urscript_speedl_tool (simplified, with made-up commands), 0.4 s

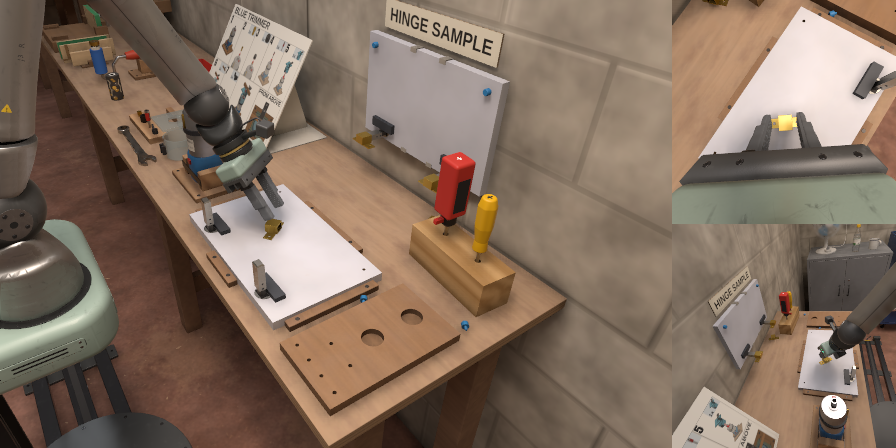R -115 551 817, 47 87 -15, -32 1 -95, 35. Camera 624, 1 58 81, 100 -1 0

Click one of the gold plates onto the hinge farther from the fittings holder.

speedl(in_tool([-0.034, 0.002, 0.067, 0.00, 0.00, 0.00]), a=5)
rq_move(173)
